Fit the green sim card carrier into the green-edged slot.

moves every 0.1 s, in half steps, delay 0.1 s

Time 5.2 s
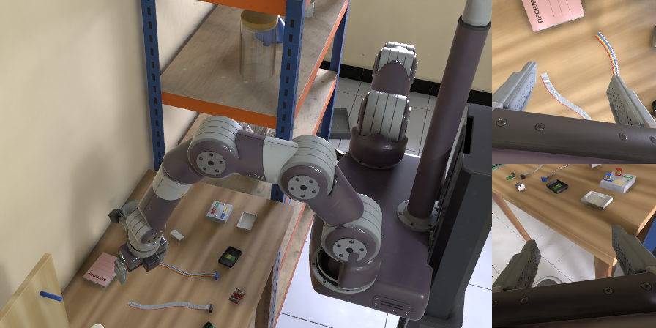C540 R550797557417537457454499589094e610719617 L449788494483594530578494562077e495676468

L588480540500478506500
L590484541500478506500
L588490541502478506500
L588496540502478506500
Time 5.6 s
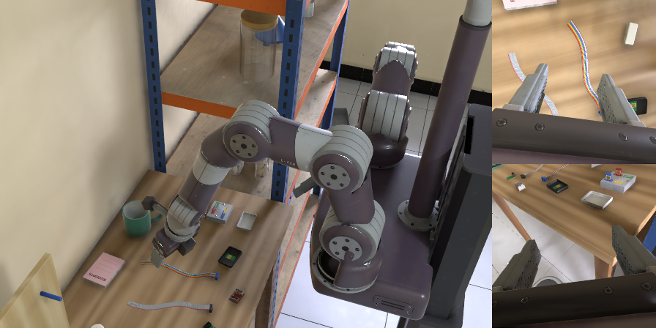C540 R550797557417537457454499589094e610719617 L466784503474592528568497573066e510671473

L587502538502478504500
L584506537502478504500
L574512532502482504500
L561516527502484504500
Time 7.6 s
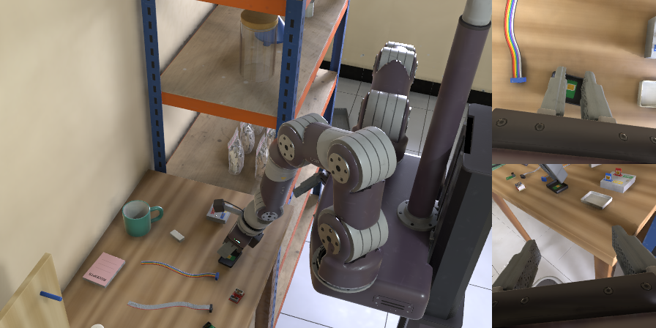C540 R550797557417537457454499589094e610719617 L497803522458589519541500591023e536688489

hold
hold
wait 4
L500508496
L500516496
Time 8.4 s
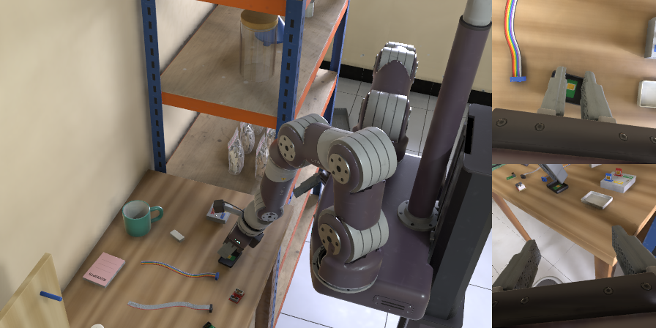C540 R550797557417537457454499589094e610719617 L498803522458589519540500591023e536688489

L500518496
L499514498
hold
L499504498500502500500
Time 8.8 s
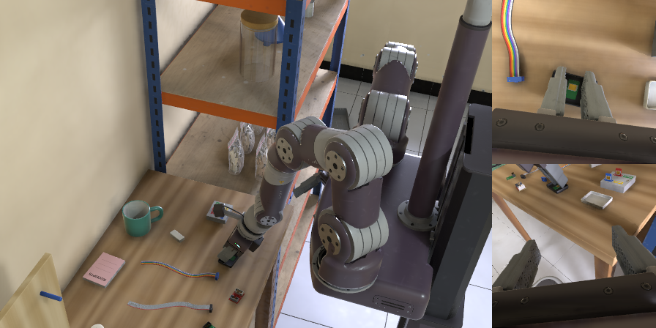C540 R550797557417537457454499589094e610719617 L498806522458589519540500592023e535690490

hold
hold
Re501500502 L501502497500500500497e495500509
hold
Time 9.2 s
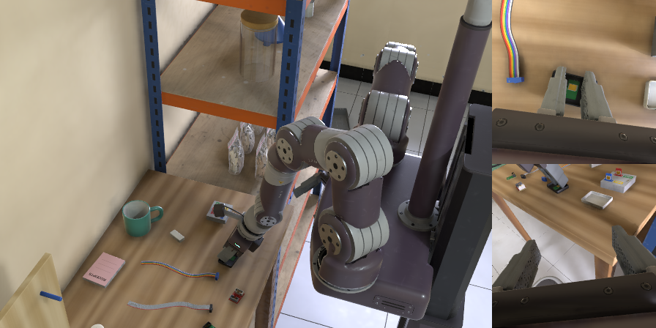C540 R551797557417537457454499589094e610719617 L498806522458588519541500591023e535690490

L499502498500500500497
hold
L499502498500500500497
hold
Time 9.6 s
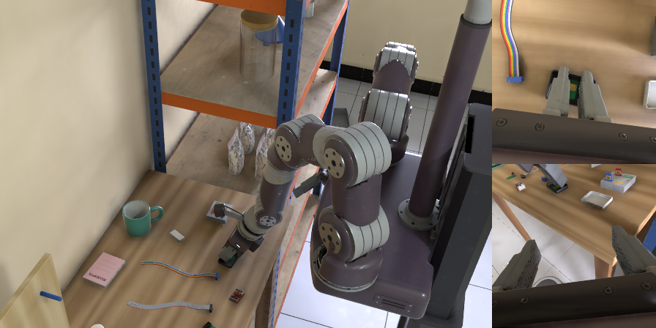C540 R551797557417537457454499589094e610719617 L498806522457588519541500591017e535690491

L499502498500500500497
hold
L499500498
L499490498498500496500
L498482496496500491500
L492486501494500485500
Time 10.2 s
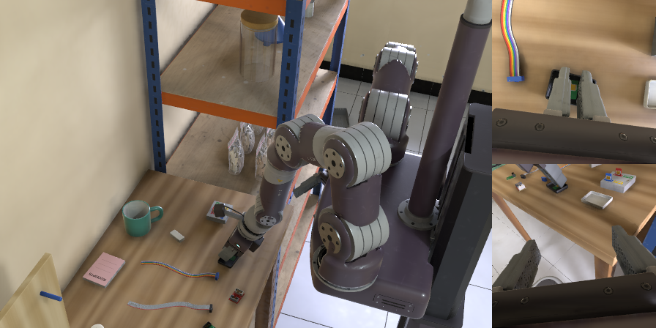C540 R551797557417537457454499589094e610719617 L498806522458589519541500591015e534689491

L487498505492500482500
L489508505493500483500
L494510502495500489500
L497510499498500494500
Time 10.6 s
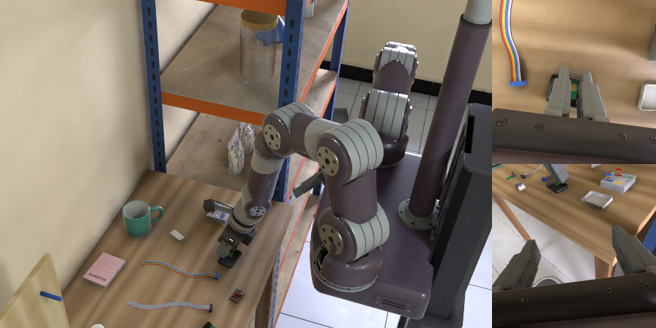C540 R550797557417537457454499589094e610719617 L496805523469594514541500591015e528685495

L499508498
hold
L501500497
L501478497503500507500
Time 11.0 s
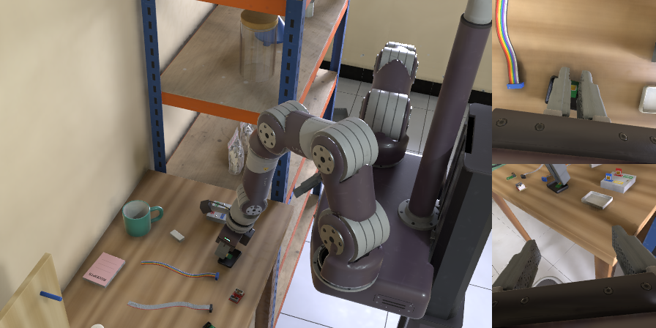C540 R551797557417537457454499589094e610719617 L496806523471595514541499591015e526686496

L501452502506500515500
L509442527507498517500
L517450556506498515500
L519468579503496514500
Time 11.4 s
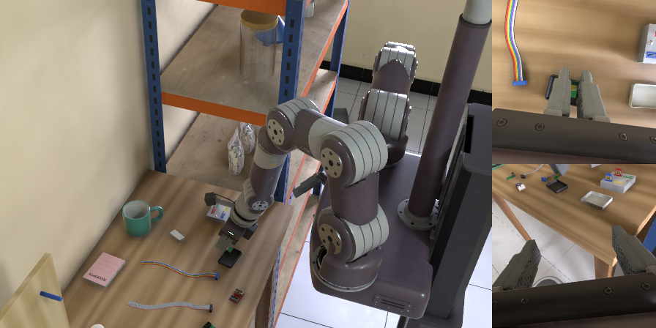C540 R550797557417537457454499589094e610719617 L496798525464592517540499592015e531681494

L520484585503496514500
L521494587506496515500
L522498586508498514500
L524502585508496514500
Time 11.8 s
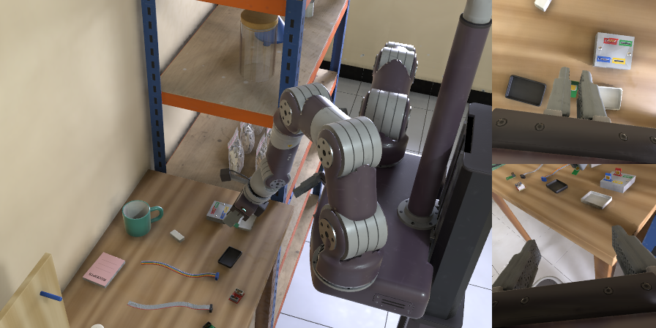C540 R550797557417537457454499589094e610719617 L501794542454587518538501593015e538680506

L522504580507496512500
L514504550506498508500
hold
hold
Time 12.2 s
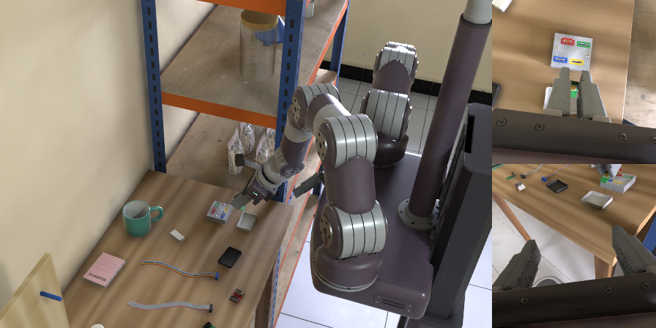C540 R551797557417537457454499589094e610719617 L505795558446582520535500594015e543686515

hold
hold
hold
L472498516500498500500
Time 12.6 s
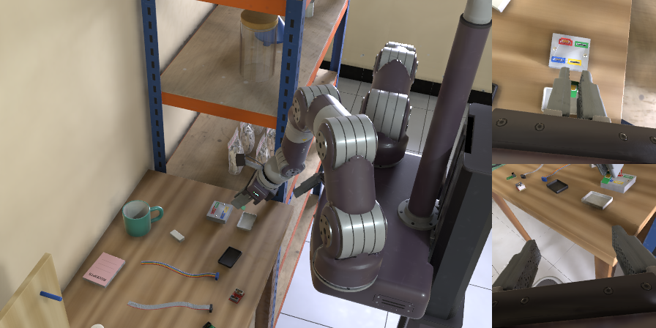C540 R550797557417537457454499589094e610719617 L505795558446582521535500594015e544686514

L443498530500494500500
L428498536500494500500
L427500532500496500500
L427500528
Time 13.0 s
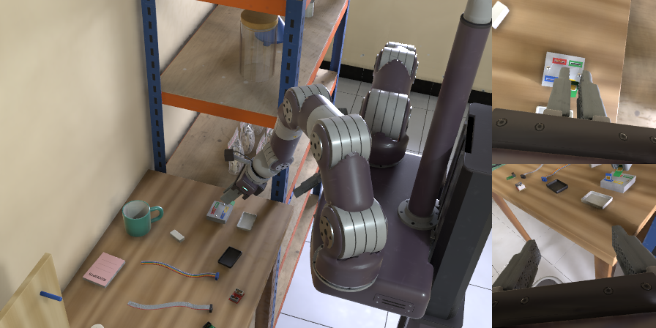C540 R551797557417537457454499589094e610719617 L496795563446582519533500595015e538689517

L429506523
L452522515
L476538505
L497534499
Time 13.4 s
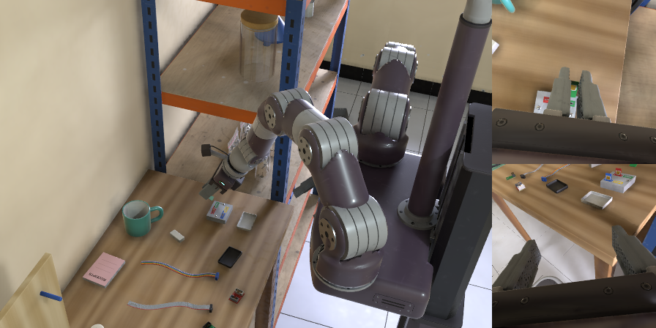C540 R550797557417537457454499589094e610719617 L482797568446582518532500595015e530694520

L507520497
L513502495
L515492494
L513488495
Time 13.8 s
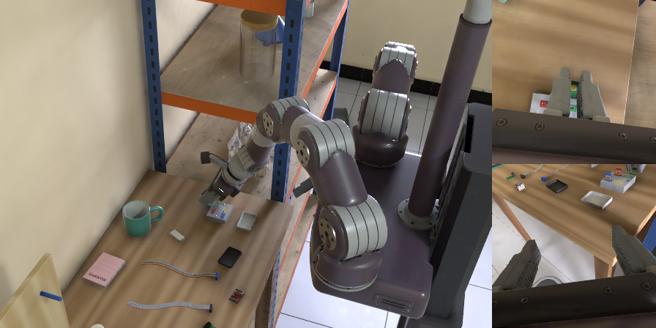C540 R550797557417537457454499589094e610719617 L483802568445582518532500595015e530699520

L512490493
L510490494
L512492493
L513494495
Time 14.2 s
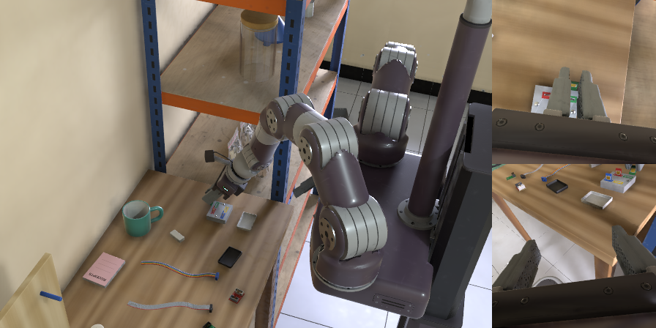C540 R550797557417537457454499589094e610719617 L485800567445582519532500595015e532696519

L511496495
L507498495
hold
hold
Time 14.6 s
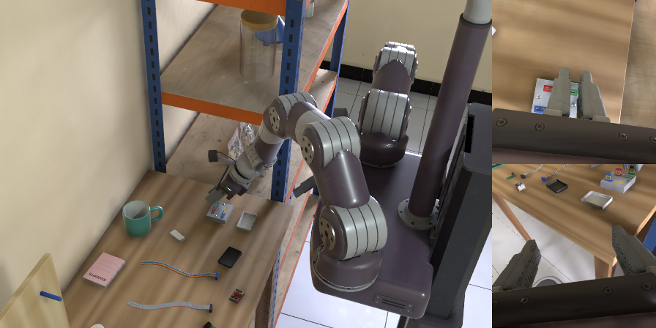C540 R550797557417537457454499589094e610719617 L487800567445582519532500595015e533695519

hold
L499490498500500500494
L500480500
L500480500500498500494
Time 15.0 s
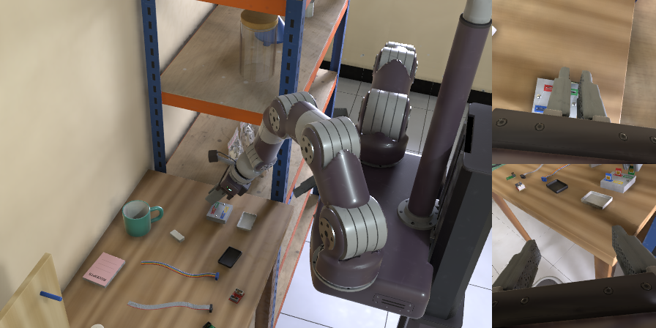C540 R550797557417537457454499589094e610719617 L487799566445582519532500595014e533695519

L503486497
L508492494500500500500
L514498492
L515502494
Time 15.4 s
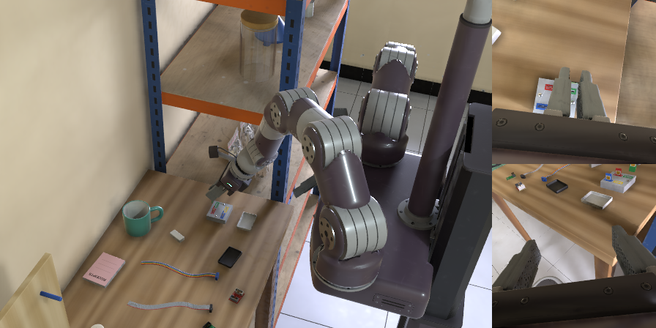C540 R550797557417537457454499589094e610719617 L488796566445582518531500595014e533692519

L511506495
L507504495
hold
hold
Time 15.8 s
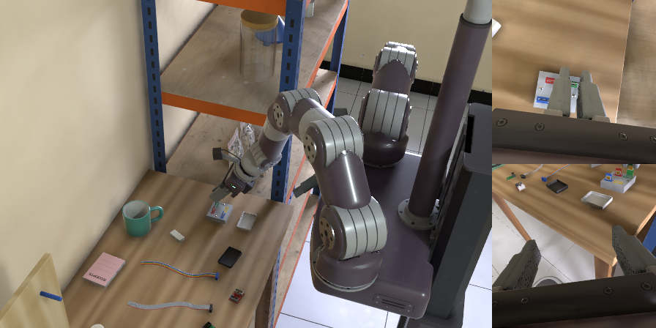C540 R550797557417537457454499589094e610719617 L490797566445582518532500595014e535692519

hold
L501502497
L501504497
L500508496
L501510497
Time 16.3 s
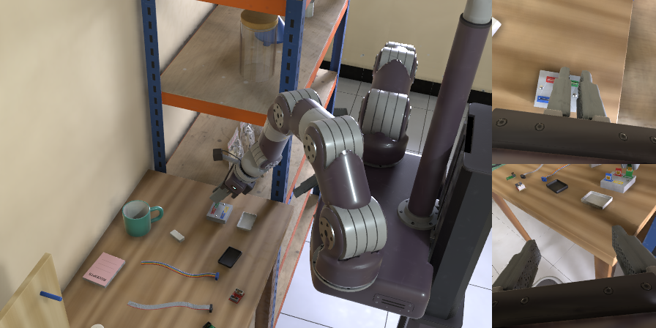C540 R550797557417537457454499589094e610719617 L490798566445582518532500595014e535693519

hold
hold
L499498498
hold
hold
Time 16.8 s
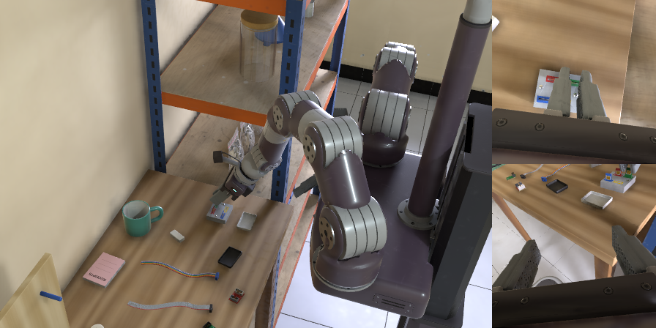C540 R550797557417537457454499589094e610719617 L490799565445582518532500595014e535694519

L499502498
L499506498
L501510497
L501510497
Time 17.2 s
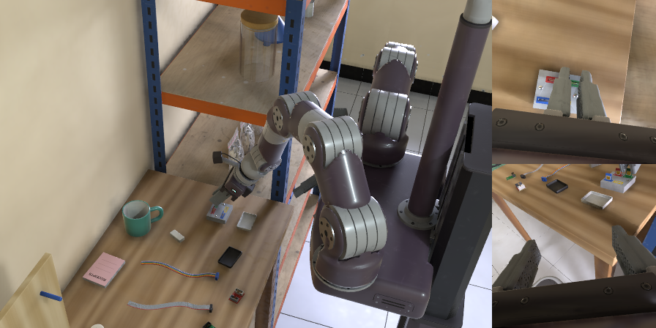C540 R550797557417537457454499589094e610719617 L490800565445582518532500595014e535695519

hold
L501506497
hold
hold
L501506497499500498510
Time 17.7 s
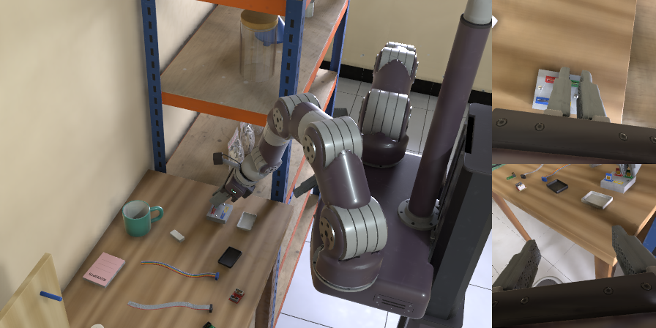C540 R551797557417537457454499589094e610719617 L490800565445581518531500595014e535696519

L501506497499500498503
L499500498
L498486496
L504468498
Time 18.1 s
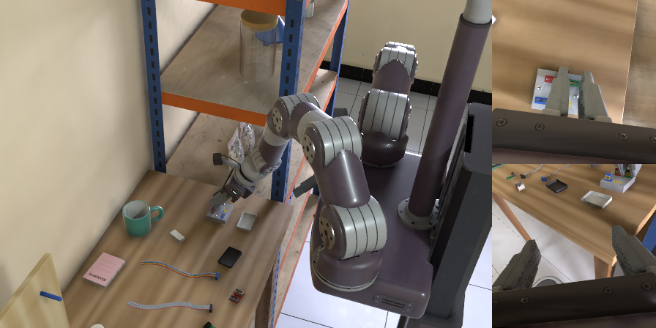C540 R550797557417537457454499589094e610719617 L490801566445582518531500595017e534696519

L511454495
L513456495
hold
L501494497500500500500
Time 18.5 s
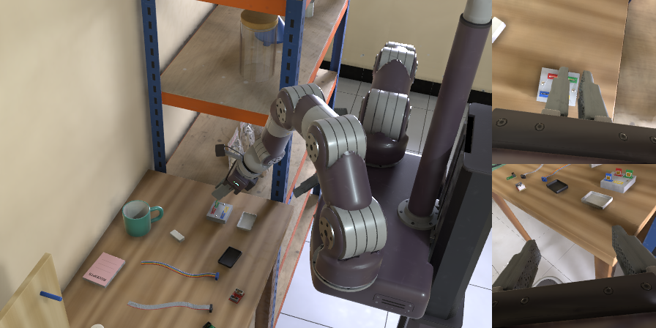C540 R550797557417537457454499589094e610719617 L492793565445582518532500595017e536689518

hold
hold
L526474489500500500540
L552450479500500500540
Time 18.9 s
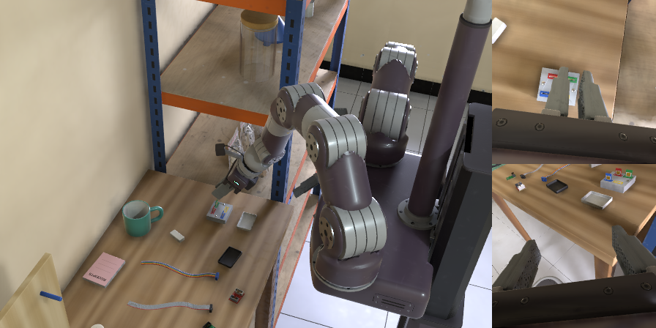C540 R550797557417537457454499589094e610719617 L492793565446582518532500595018e536688518

L565436475500500500540
L559442476500500500536
L539464484
hold
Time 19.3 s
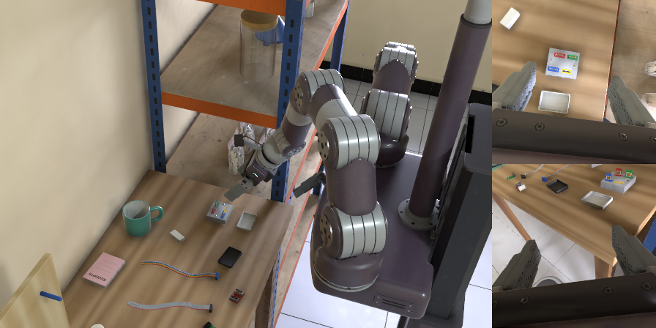C540 R551797557417537457454499589094e610719617 L505781561445582519532499595094e544677513

hold
hold
hold
L500498496
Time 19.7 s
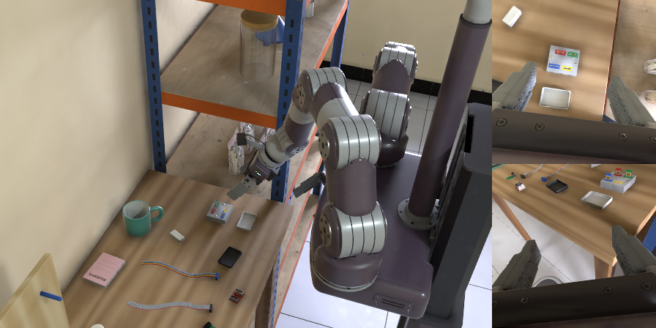C540 R550797557417537457454499589094e610719617 L505781561446582519532500595094e545675513

hold
hold
hold
hold
